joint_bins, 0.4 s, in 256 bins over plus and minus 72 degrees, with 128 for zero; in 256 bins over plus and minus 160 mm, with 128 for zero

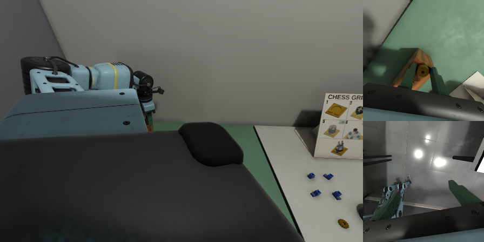R joints 17 116 10 99 118 -98 13, 350 -508 434, 0 0 -100, 0 -100 0, 110. L joints 97 120 -105 96 -88 68 161, 135 702 121, 0 0 -100, 11 -99 0, 33. Torso joints 490. Base. Head 70 40. Camera 79 80 623, 26 72 -64, 94 -34 0

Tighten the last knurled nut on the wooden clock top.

128 128 128 128 128 128 128 255 130 128 127 128 127 129 42 41 128 128 128 128 128 128
